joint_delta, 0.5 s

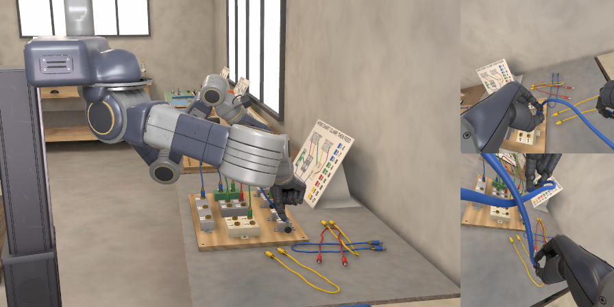R joints 49 81 -105 102 71 -38 17, 484 -88 1057, -2 10 -100, 73 68 5, 0, tips 3 41 122, 18 57 125, 6 45 63, -10 43 56, -22 42 51. L joints 6 41 -38 111 2 -110 52, 494 68 1161, 7 -15 -99, -96 -26 -3, 2, tips 14 -36 124, 15 -60 126, 7 -45 62, -10 -42 56, -22 -42 51. Torso joints 742. Base. Camera -34 -1192 1524, 32 92 -25, 94 -33 -1

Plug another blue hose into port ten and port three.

R477469521515414462670500t521514496i500487495m500501499r500500500l500500499 L497511508499504490504498t503484494i502516495m500500501r500499500l501501500
